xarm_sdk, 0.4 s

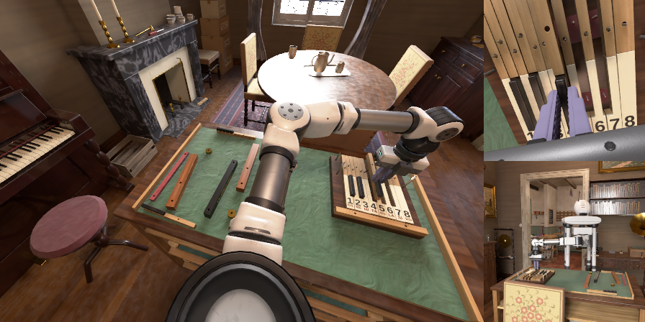R 595 -464 101, 4 2 -100, -31 -95 -3, 10. Base. Head -1 47. Camera 249 -2 573, 68 -1 -74, -2 -100 0
arm.set_servo_cartesian([594.6, -463.7, 101.2, -178.2, -1.8, -18.0])
arm.set_gripper_position(81)
base.move(0.0, 0.0, 0.0)
head.move(-1.0, 47.5)

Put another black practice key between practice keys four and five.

arm.set_servo_cartesian([593.7, -463.9, 88.1, -177.9, -2.5, -18.0])
arm.set_gripper_position(1)
head.move(-0.9, 47.4)
